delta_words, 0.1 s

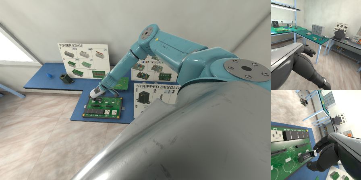R -261 563 322, -21 93 29, -89 -5 -45, 43, tips 15 18 124, 21 76 125, 4 76 125. L -478 263 0, -60 64 47, 62 0 79, 96, tips 15 12 123, 21 -106 124, 4 -106 125. Base. Head -44 56. Camera 1448, 0 83 56, 100 0 0

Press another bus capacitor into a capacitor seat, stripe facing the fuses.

R right 3 down 2 away 1 tipaway 3 ccw 14 tipleft 2 close 1t500500500i500500500 L right 0 B500500500
